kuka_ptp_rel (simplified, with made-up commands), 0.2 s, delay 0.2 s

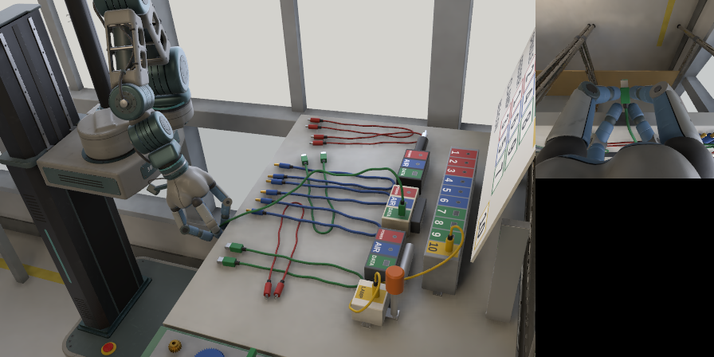R joints -39 110 20 139 -22 12 -109, 404 -130 837, 39 0 -92, 65 71 27, 22, tips 0 -21 157, 23 0 158, 0 20 157, -19 0 157. Torso joints 581. Base. Camera 953 -899 1634, -37 72 -59, 92 38 -12

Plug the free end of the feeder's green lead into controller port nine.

PTP_REL {A1 -0.05, A2 -1.43, A3 0.33, A4 -0.74, A5 1.18, A6 0.57, A7 1.23}
GRIP(22.3)
SET_index({index_x -1.9, index_y 0.0, index_z -1.3})
